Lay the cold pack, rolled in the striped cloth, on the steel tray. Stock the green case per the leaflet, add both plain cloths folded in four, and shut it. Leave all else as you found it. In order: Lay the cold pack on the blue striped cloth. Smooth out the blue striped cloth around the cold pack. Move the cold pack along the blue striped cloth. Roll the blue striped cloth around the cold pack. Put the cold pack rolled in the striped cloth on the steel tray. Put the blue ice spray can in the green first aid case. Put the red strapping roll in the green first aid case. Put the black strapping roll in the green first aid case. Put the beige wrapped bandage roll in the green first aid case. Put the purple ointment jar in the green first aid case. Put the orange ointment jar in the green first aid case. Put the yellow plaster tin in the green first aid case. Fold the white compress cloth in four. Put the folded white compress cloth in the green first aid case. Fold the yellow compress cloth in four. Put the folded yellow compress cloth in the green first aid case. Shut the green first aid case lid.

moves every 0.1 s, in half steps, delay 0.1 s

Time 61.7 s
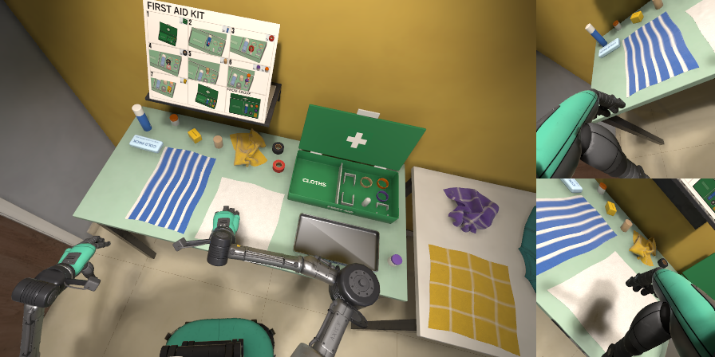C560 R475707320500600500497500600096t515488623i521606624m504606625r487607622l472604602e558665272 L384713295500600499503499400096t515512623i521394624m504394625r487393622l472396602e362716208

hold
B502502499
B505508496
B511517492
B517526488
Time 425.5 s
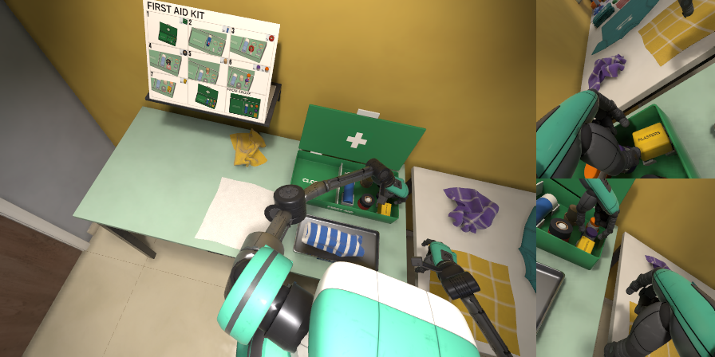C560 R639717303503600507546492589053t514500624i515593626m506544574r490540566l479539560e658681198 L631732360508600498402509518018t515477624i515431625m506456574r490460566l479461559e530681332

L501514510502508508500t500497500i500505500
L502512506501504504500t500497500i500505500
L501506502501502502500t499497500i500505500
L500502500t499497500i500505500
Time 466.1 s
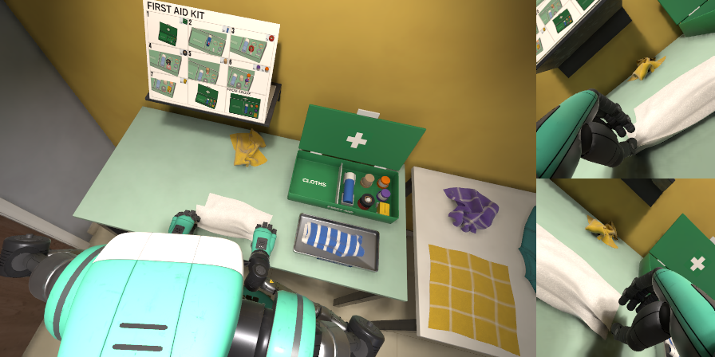C560 R505737324506594534516466592026t515526624i521567625m504567625r488569621l473570610e574707244 L444742338514588546475548416007t515464624i521443625m504442625r487441622l472439609e350683294

L501502502i500499500
L501502502m500499500
L501504502m500499500
hold
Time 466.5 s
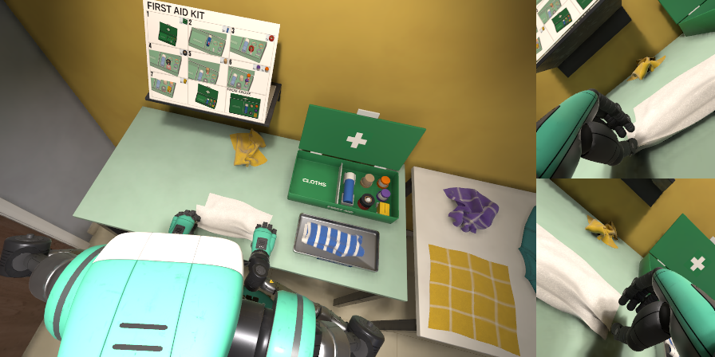C560 R505737324506594534516466592026t515526624i521567625m504567625r488569621l473570610e574707244 L444743338514588546475548416008t515465625i521442625m504442625r487441622l472439609e350684294

hold
hold
L499500496
L497502490
L496502487
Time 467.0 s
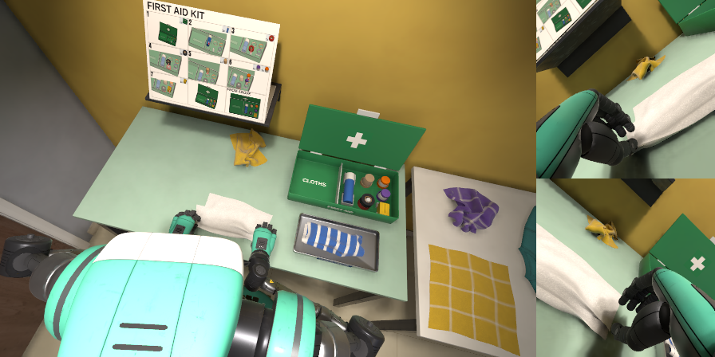C560 R505737324506594534516466592026t515526624i521567625m504567625r488569621l473570610e574707244 L444743338514588546475548416008t515465625i521442625m504441625r487441622l472439609e350684294

L494502487
L494504487
L494504487
L494504487
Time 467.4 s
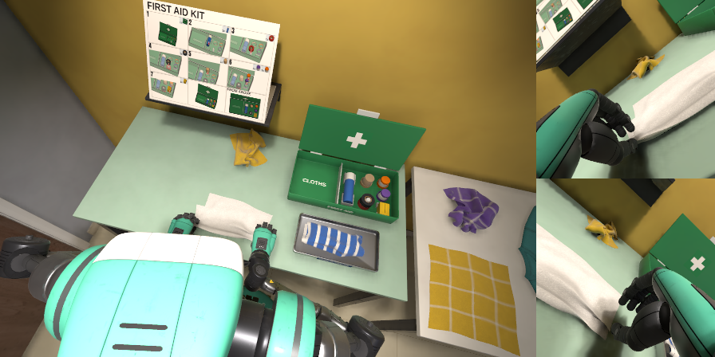C560 R505737324506594534516466592026t515526624i521567625m504567625r488569621l473570610e574707244 L443744335514588546475548416008t515465625i521442625m504441625r487441622l472439609e350683292

L496502487
L496504487
L494504487
L494504487
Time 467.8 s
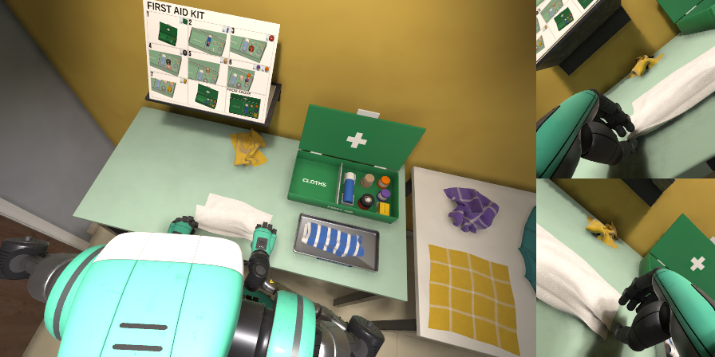C560 R505737324506594534516466592026t515526624i521567625m504567625r488569621l473570610e574707244 L442745332514588546475548416008t515465625i521442625m504441625r487441622l472439609e349683292

L494502487
L497502490
L498502494
hold
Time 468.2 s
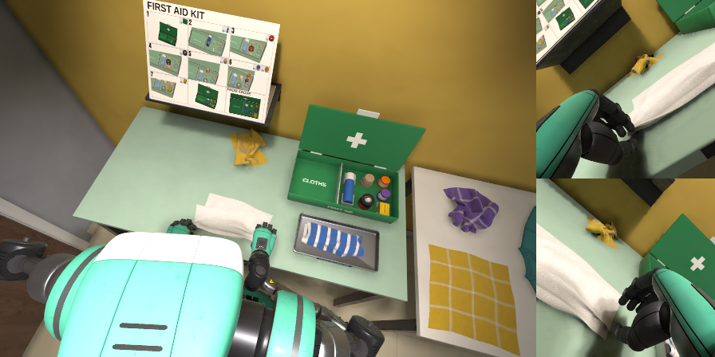C560 R505737324506594534516466592026t515526624i521567625m504567625r488569621l473570610e574707244 L441746330514588546475548416008t515465625i521442625m504441625r487441622l472439609e349682291

hold
hold
L501498502
R501500504 L502498506 B498501500
R502500508 L505500509 B496501500
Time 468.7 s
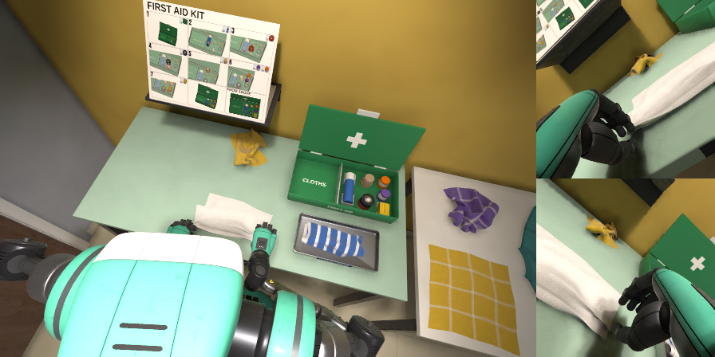C560 R505738325506594534516466593026t515526624i521567625m504567625r488569621l473570610e573707244 L441746330514588546475548416008t515465625i521442625m504441625r487441622l472439609e348682291

R504498511 L504500511 B493501500
R507498515e506492511 L504498513 B492501500
R508498518 L508498516 B490501500
R509498522 L509498522 B488501500
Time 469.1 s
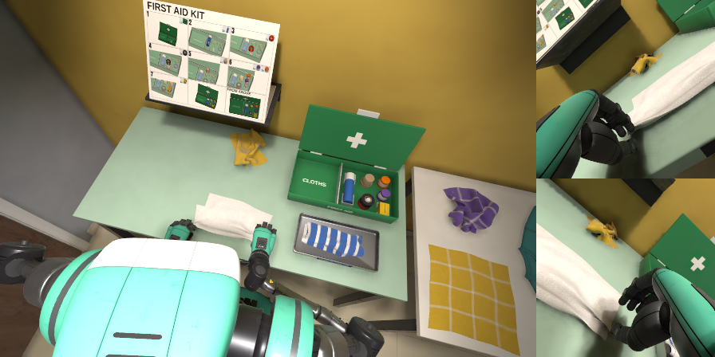C560 R505737325506594534516466592026t515526624i521567625m504567625r488569621l473570610e573706243 L440746330514588546475548416008t515465625i521442625m504441625r487441622l472439609e348683288

R510500524 L511498526 B486502500
R510498524 L510498524 B486502500
R511498526 L511500526 B485502500
R512500530 L512500530 B484502500
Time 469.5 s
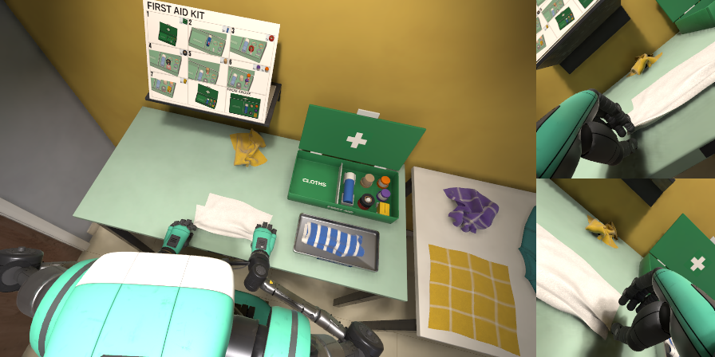C560 R505737324506594534516466593026t515526624i521567625m504567625r488569621l473570610e571705239 L441746330514588546475548416008t515465625i521442625m504441625r487441622l472439609e347685284

R512500530 L514500529 B484503500
R511498528 L511498528 B484503500
R511498528 L509498529 B485502500
R511500526 L511498528 B485502500
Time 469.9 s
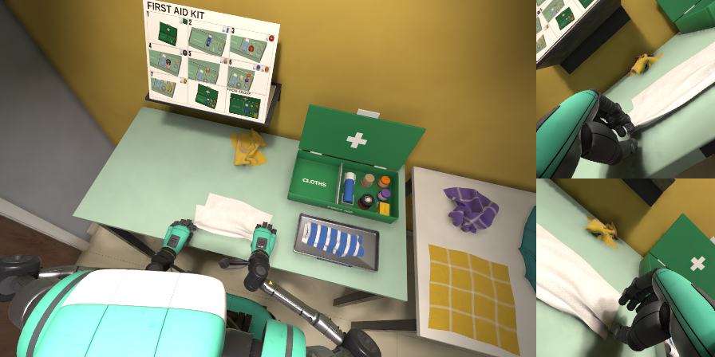C560 R505737324506594534516466593026t515526624i521567625m504567625r488569621l473570610e568705235 L440746330514588546475548416008t515465625i521442625m504441625r487441622l472439609e347687280

R513500525 L513498525 B486502500
R510500524 L509498522 B487502500
R509498520e504494513 L506500519 B489501500
R508500516 L508500518 B491501500
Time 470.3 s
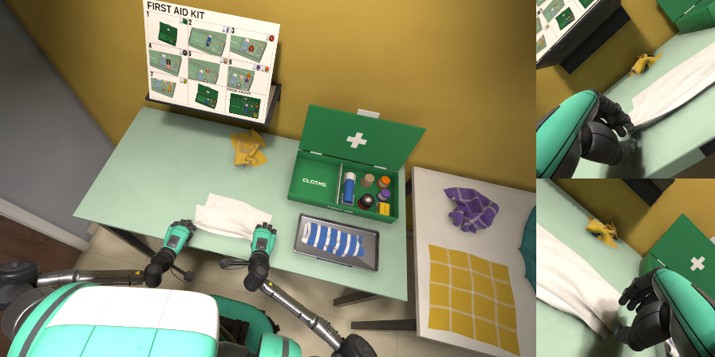C560 R505737324506594534516466593026t515526624i521567625m504567625r488569621l473570610e566704233 L440746329514588546475548416008t515465625i521442625m504441625r487441622l472439609e346689277

R506500513 L507500515 B493501500
R503500510 L503498510 B495501500
R502500506 L501500504 B497500500
L501500502
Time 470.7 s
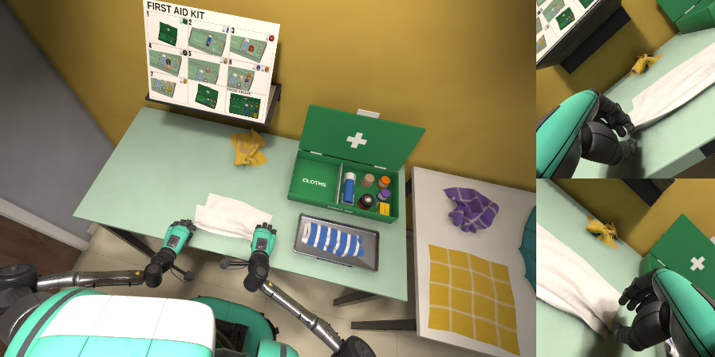C560 R505737324506594534516466592026t515526624i521567625m504567625r488569621l473570610e566704232 L440745330514588546475548416008t515465625i521442625m504441625r487441622l472439609e346690275

hold
hold
hold
hold
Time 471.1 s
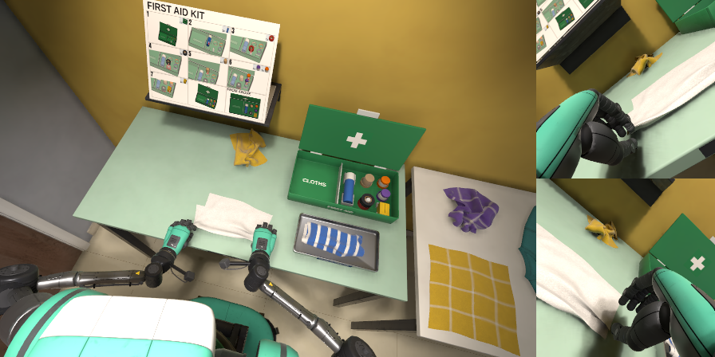C560 R505737324506594534516466592026t515526624i521567625m504567625r488569621l473570610e566704231 L441746330514588546475548416008t515465625i521442625m504441625r487441622l472439609e346690275

R503498501498500501500 L503494503498500501500
R508494504496498501500 L505486509494502502500
R515490508494496500500 L512474517487504504500
R518488511492496501500 L517468526483504506500
R519486513490496501500 L523472530481504506500
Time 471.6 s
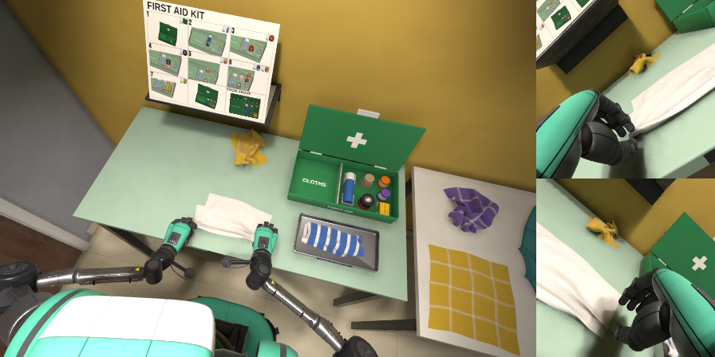C560 R507736325505595531515469594026t515526624i521567625m504567625r488569621l473570610e567702232 L442742332513591540472542414008t515465625i521442625m504441625r487441622l472439609e347689278

R520488510488496502500 L525484532481502506500
R521488512490496501500 L528492533481502506500
R520488510490494501500 L530496534481502506500
R521488512490494501500 L533498536481500506500
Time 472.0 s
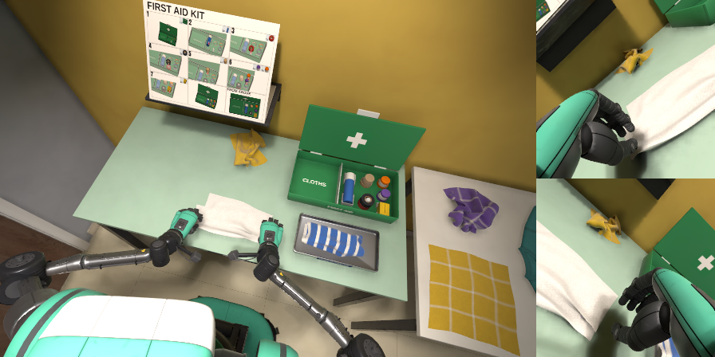C560 R511734327504597524513476596026t515526624i521567625m504567625r488569621l473570610e569699234 L447740338509595528469530410008t515465625i521442625m504441625r487441622l472439609e351690284

R518490511488496502500 L535498537481500506500
R519490513488498502500 L533498536483500506500
R519490513486500502500 L530500534483500506500
R516490511486500502500 L525504532485500505500e540502533
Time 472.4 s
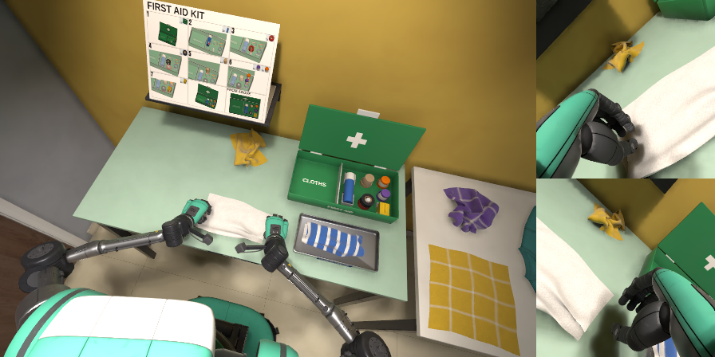C560 R515732330502599514510485598026t515526624i521567625m504567625r488569621l473570610e571695237 L454740346504599513468514406008t515465625i521442625m504441625r487441622l472439609e363694293

R516490511486500502500 L522510529487500504500
R517492513485500501500 L519524525489500504500
R516492511487500500500 L516534522490500503500
R511494509490500501500 L510530518492500502500
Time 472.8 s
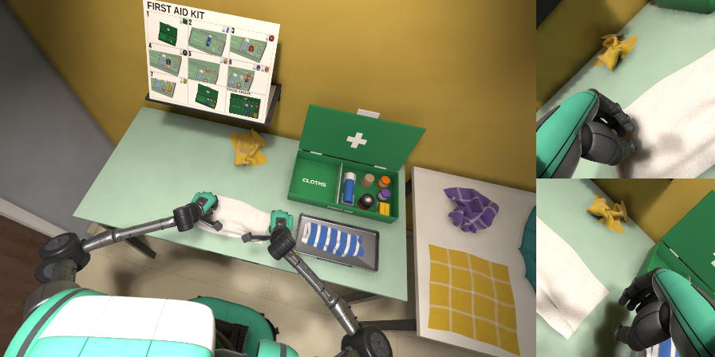C560 R519730332501600504510496599026t515526624i521567625m504567625r488569621l473570610e571694241 L459744351501600503468503405008t515465625i521442625m504441625r487441622l472439609e370696298

R506496504 L506518511
R503498501498500501500 L503506503498500501500
hold
L500498500
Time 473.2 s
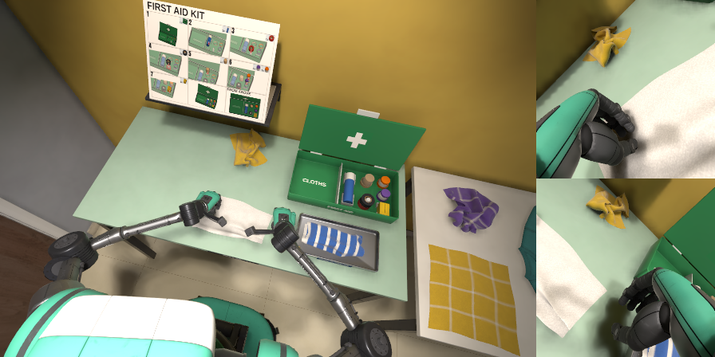C560 R520730333500600500510500599026t515526624i521567625m504567625r488569621l473570610e571693242 L460747353500600500468500405008t515465625i521442625m504441625r487441622l472439609e372696299

hold
hold
L500502500
hold
L499504498
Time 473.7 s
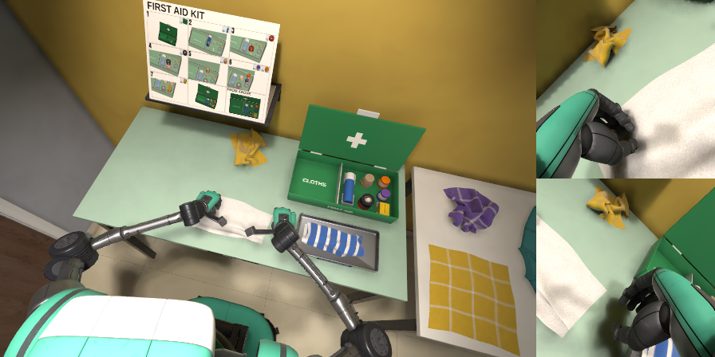C560 R520730333500600500510500599026t515526624i521567625m504567625r488569621l473570610e571693242 L460747353500600500468500405008t515465625i521442625m504441625r487441622l472439609e372697299

L500504500
L500504500
hold
L499504498
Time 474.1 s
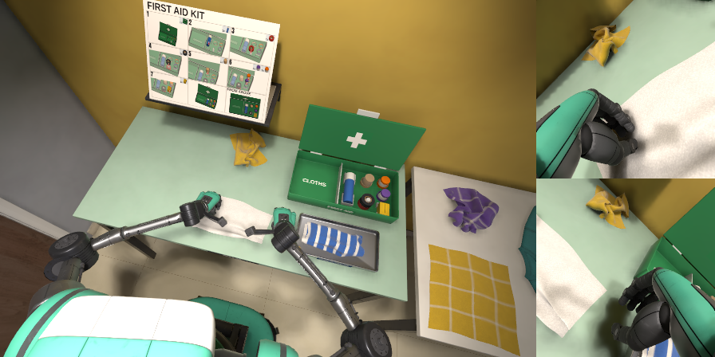C560 R520730333500600500510500599026t515526624i521567625m504567625r488569621l473570610e571693242 L460748353500600500468500405008t515465625i521442625m504441625r487441622l472439609e372697298

L500504500
hold
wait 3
L499502498
hold
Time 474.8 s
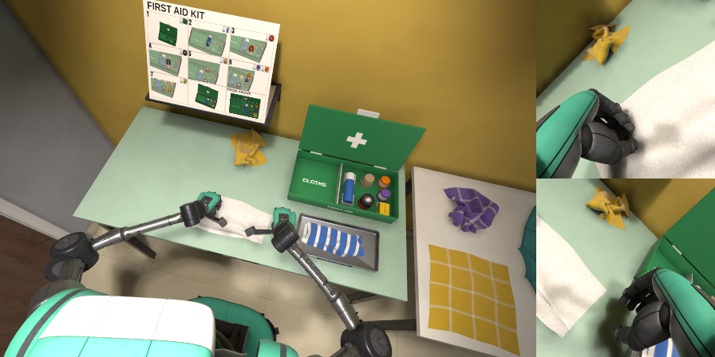C560 R520730333500600500510500599026t515526624i521567625m504567625r488569621l473570610e571693242 L460749353500600500468500405008t515465625i521442625m504441625r487441622l472439609e372697298

L500504500
L500504500
L500504500
hold
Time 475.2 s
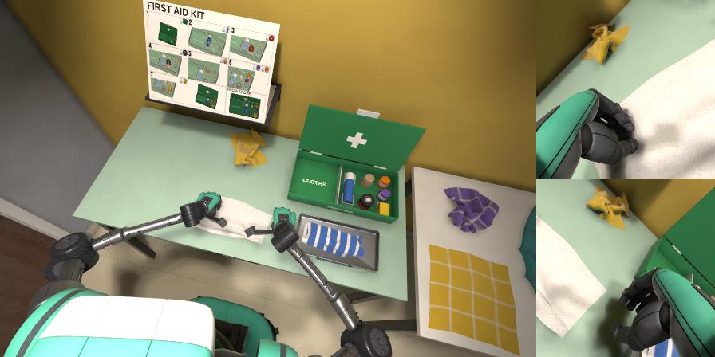C560 R520730333500600500510500599026t515526624i521567625m504567625r488569621l473570610e571693242 L460750353500600500468500405008t515465625i521442625m504441625r487441622l472439609e373697298

hold
L499504498
L498504492
L494504487
L493504485
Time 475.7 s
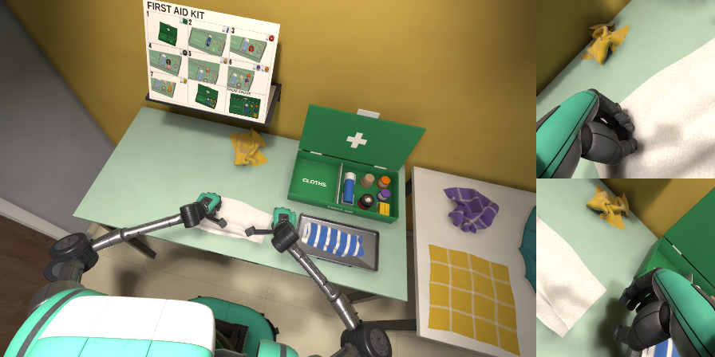C560 R520730333500600500510500599026t515526624i521567625m504567625r488569621l473570610e571693242 L460750352500600500468500405008t515465625i521442625m504441625r487441622l472439609e372697298

L492502484t499500500
L492504484i500499500
L493504485
L492504484
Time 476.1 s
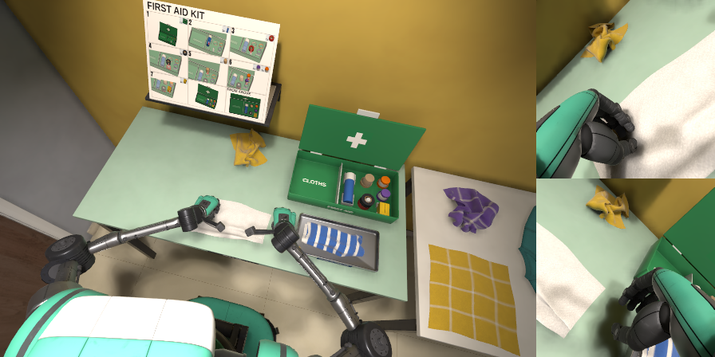C560 R520730333500600500510500599026t515526624i521567625m504567625r488569621l473570610e571693242 L459750349500600500468500405008t515464624i521441625m504441625r487441622l472439609e370697296

L492504484t500501500
L492504484
L492504484
L492504484i500501500
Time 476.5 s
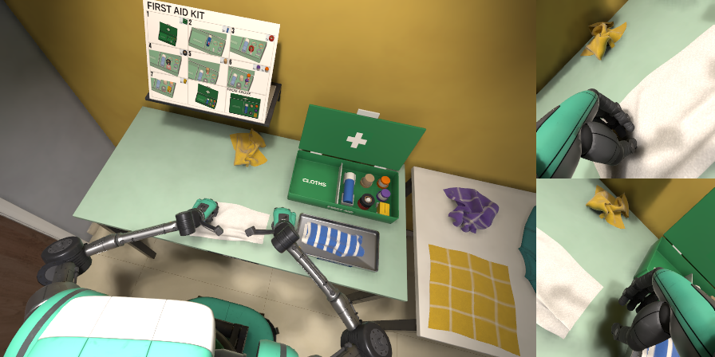C560 R520730333500600500510500599026t515526624i521567625m504567625r488569621l473570610e571693242 L457750346500600500468500405008t515464624i521441625m504441625r487441622l472439609e368697295

L493504485t500501500
L495504491
hold
hold
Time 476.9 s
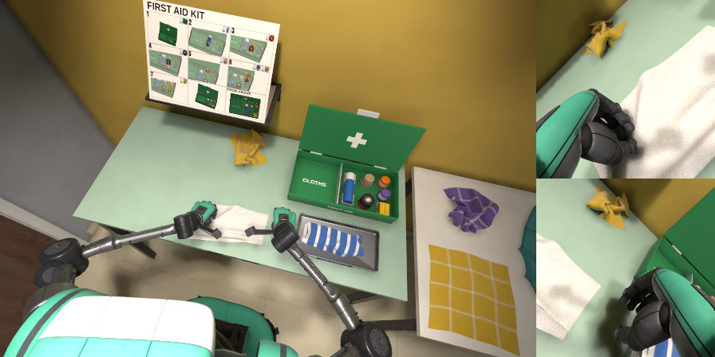C560 R520730332500600500510500599026t515526624i521567625m504567625r488569621l473570610e571693242 L457750344500600500468500405008t515465624i521442625m504441625r487441622l472439609e367697294

R499500503500494500500t500503500i500498500m500498500r500498500l500497500
R497502503500488500500t500505500i500495500m500496500r500495500l500495500 Lt501501500
R490504503500480500500l500495500
R486506502500472500500t500504500i500495500m500496500r500495500l500494500
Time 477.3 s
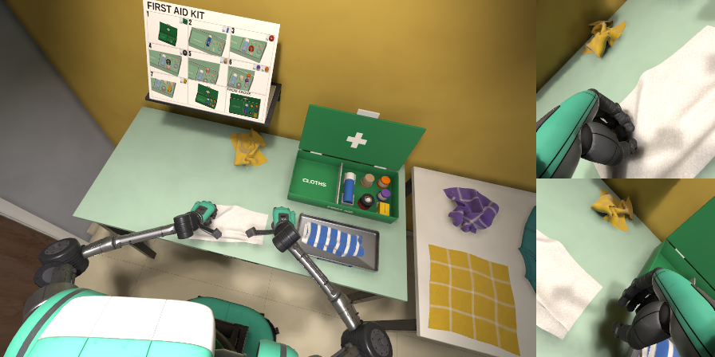C560 R519730333500600500502500600019t515530624i521564625m504564625r488565621l472566610e571693242 L457750344500600500468500405009t515465624i521442625m504441625r487441622l472439609e367697294

R484508503500466500500t500504500i500495500m500496500r500495500l500495500
R483510506500466500500t500504500m500496500
R481510506500466500500t500501500i500499500m500500501r500497500
R478510505500466500500t500505499i500497499m500499500
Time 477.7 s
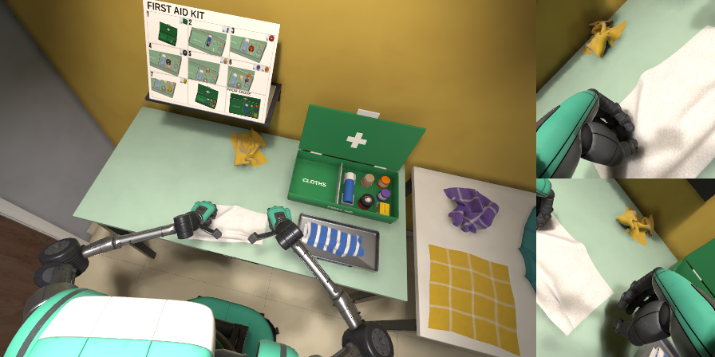C560 R516732334500600500477500597011t515534624i521559625m504560625r488560622l472561610e572692242 L457750344500600500468500405009t515465624i521442625m504441625r487441622l472439609e367697294

R478510505500466500500t500501500i500499500 Li499500500
R479510507501466502500t500505498i500497499
R477512506501466502500t499499500i500501500m500498500 Lt499500500
R475512506500466500500t500502500i500499500m500499500e495496518
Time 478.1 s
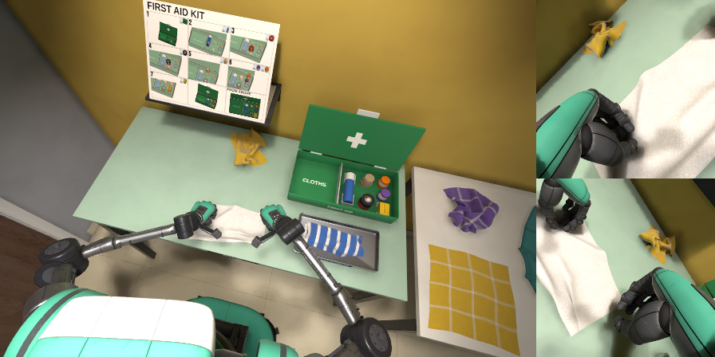C560 R511734335500600500456500590006t516537623i521557625m504560625r488559622l472561610e571692244 L457750344500600500468500405009t515465624i520442625m504441625r487441622l472439609e367697294

R475512506500466500500t500505499i500498500m500499500 Li501499500
R475512508500466500500t501507498i500497499m500499499
R473514507500466500500t500497501i500502500m500499500 Lt500500501
R469512508500466500500i500503501 L497502499t500498500i500501500r500505500l500504500
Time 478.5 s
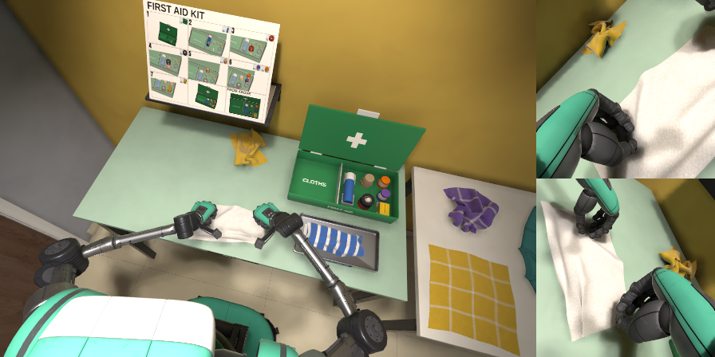C560 R505738337501600500432500573001t516541623i521556624m504558625r488559622l472561610e568692250 L456750344500600500468500405008t515465624i521442625m504441625r487441622l472439609e367697294

R467512509500466500500m500500501 Lt501493498i500503499m500502499l500506500
R465512507501466502500 Lt501493498i500504499r500505500
R463516508501466502500 Lt500496499m500502500r500503500
R463518510500466500500 Li500501500
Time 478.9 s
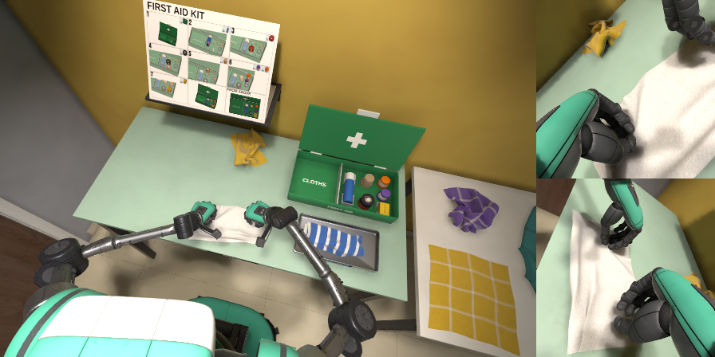C560 R498741338500600500416500554008t515535624i521559626m504558625r488559622l472561610e563694256 L456750344500600500468500405000t516459623i521445624m504443624r487446622l472445609e367697294

R467522509500466500500 Lt500502501m500500501
R471528507500468500500 Lr500501500l500501500
R480528504500478500500 Lt500502501i500499501
R490524501502488499500 L500502500r500501500l500501500
